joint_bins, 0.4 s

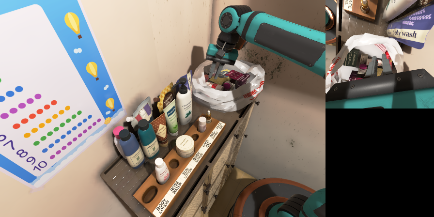R joints 19 -8 94 13 87 44, 581 -128 153, 19 17 -97, 86 44 24, 14. Camera 306 447 601, 52 -48 -71, -76 -64 -13

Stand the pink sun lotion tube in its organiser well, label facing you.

128 142 131 117 137 149 33
